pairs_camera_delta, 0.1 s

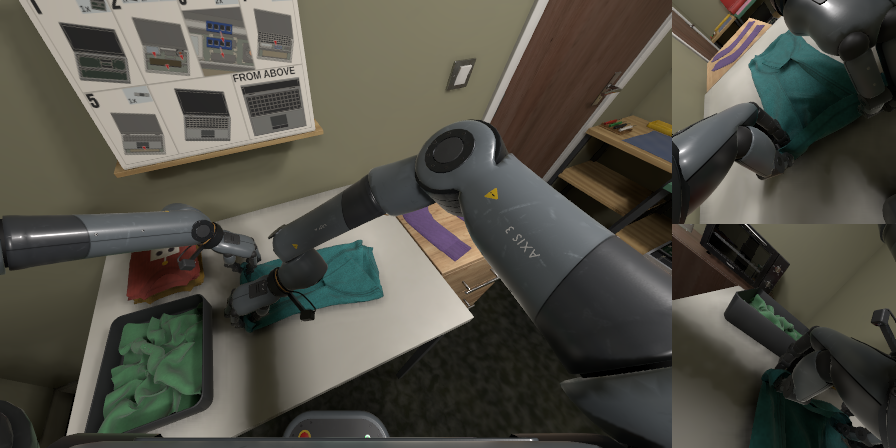R -214 229 598, -32 68 66, -91 -3 -41, 6, tips 16 36 122, 24 58 125, 6 60 124, -14 60 122. L -256 125 698, -15 69 71, -94 13 -32, 5, tips 16 -37 122, 24 -57 125, 6 -59 125, -14 -61 122. Base. Head 0 49. Camera 637, 0 -66 -75

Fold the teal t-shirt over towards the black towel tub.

R: position x=-4 y=+0 z=-1 rotation rx=-0.5 ry=-1.5 rz=+1.3 grip=+26 thumb thumb_x=+1 thumb_y=-15 thumb_z=+1 index index_x=+1 index_y=+14 index_z=+0 middle middle_x=+0 middle_y=+11 middle_z=+0 ring ring_x=-1 ring_y=+8 ring_z=-1 | L: position x=-4 y=+0 z=-1 rotation rx=+0.0 ry=-0.7 rz=+0.7 grip=+27 thumb thumb_x=+1 thumb_y=+15 thumb_z=+1 index index_x=+1 index_y=-15 index_z=-1 middle middle_x=+0 middle_y=-11 middle_z=-1 ring ring_x=-1 ring_y=-8 ring_z=-1 | base forward=+0 left=+0 turn_left=+0.0
